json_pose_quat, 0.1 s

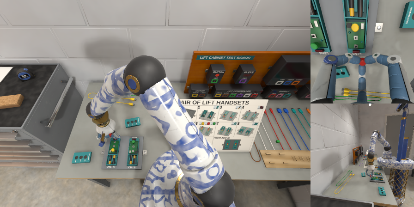R 327 386 55, 0 1 -100, 48 88 1, 12, tips 0 -13 132, 12 8 132, -12 7 132. Base. Camera 12 152 794, 58 0 -82, 0 -100 0
{"arm": {"position": [0.327, 0.386, 0.055], "rotation": [0.003, -0.245, -0.969, -0.005], "gripper": 0.012, "thumb": [0.000, -0.013, 0.132], "index": [0.012, 0.008, 0.132], "middle": [-0.012, 0.007, 0.132]}, "base": [0.000, 0.000, 0.000]}

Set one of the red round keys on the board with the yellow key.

{"arm": {"position": [0.291, 0.373, 0.053], "rotation": [0.007, -0.257, -0.966, -0.003], "gripper": 0.000, "thumb": [0.000, -0.011, 0.130], "index": [0.008, 0.004, 0.128], "middle": [-0.008, 0.004, 0.130]}}
